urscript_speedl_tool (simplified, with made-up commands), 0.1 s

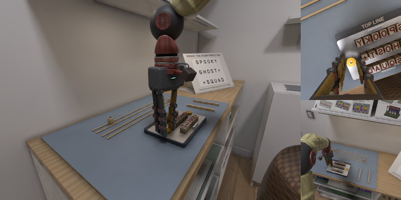R 43 207 379, 0 100 1, 83 -1 56, 28. Camera 261, -1 31 95, 100 3 0

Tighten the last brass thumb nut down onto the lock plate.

speedl(in_tool([0.004, -0.001, 0.004, -0.03, -0.01, -2.06]), a=5)
rq_move(201)
